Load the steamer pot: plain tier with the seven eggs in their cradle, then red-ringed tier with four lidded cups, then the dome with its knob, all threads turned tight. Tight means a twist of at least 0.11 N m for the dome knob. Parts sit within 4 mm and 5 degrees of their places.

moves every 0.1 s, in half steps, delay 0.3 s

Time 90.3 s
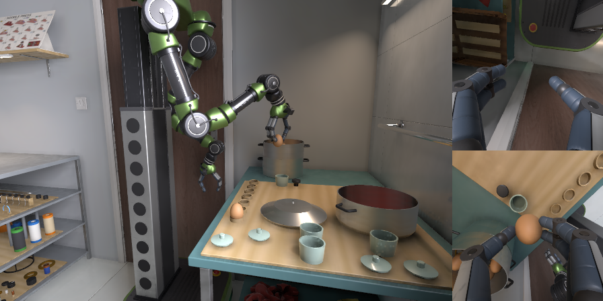C511 R559535525496600497415495448032t500475645i512524646m488526647e476516491 L478615583514599496404515524064t500541645i512460646m488460646e419506599

R582526630502484498500
R571552611502488498500
R556572589502492498500
R536578554
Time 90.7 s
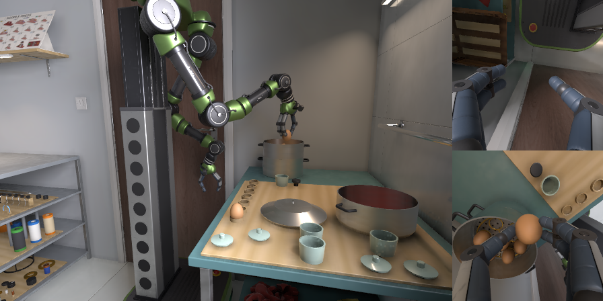C511 R574535548496600497421495438032t500475645i512524646m488526647e492506503 L478615583514599496404515524064t500541645i512460646m488460646e419506599

R517568527502498498500
R506544506
hold
R498506498
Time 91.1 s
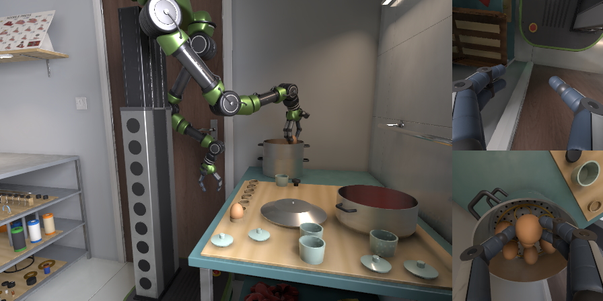C511 R583545563496600497424495435032t500475645i512524646m488526647e498499509 L478615583514599496404515524064t500541645i512460646m488460646e419506599

hold
R498500498500500498500
R498500498
R496506496
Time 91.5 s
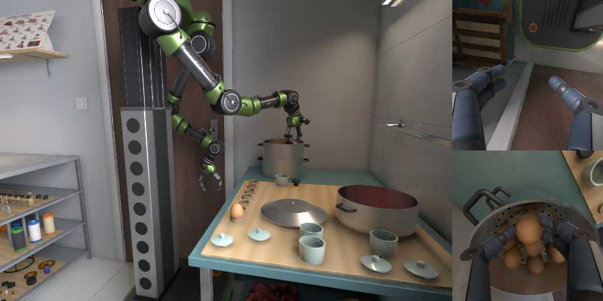C511 R584550564497600497425496434032t500475645i512524646m488526647e498499510 L478615583514599496404515524064t500541645i512460646m488460646e419506599

R496514496
R496526496
R498532498
R498532498
